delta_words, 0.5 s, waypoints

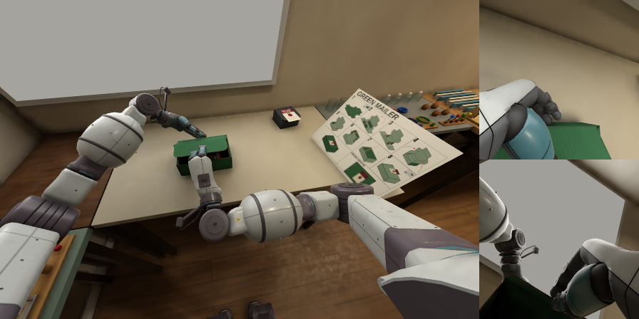R -143 439 383, -19 39 90, -8 -92 38, 0, tips 20 52 153, 30 66 155, 6 63 154. L -183 508 576, 84 46 -29, 15 -71 -69, 80, tips 21 -8 153, 30 -108 155, 6 -110 154. Base. Head -10 50. Camera 618, 0 77 64, 100 0 0

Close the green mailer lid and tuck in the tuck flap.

R left 6 down 44 away 29 tipnear 1 open 1t501502499i500499500m500500500 L down 1 tipaway 0 close 2t500500500i500500500m499504500 B500500500
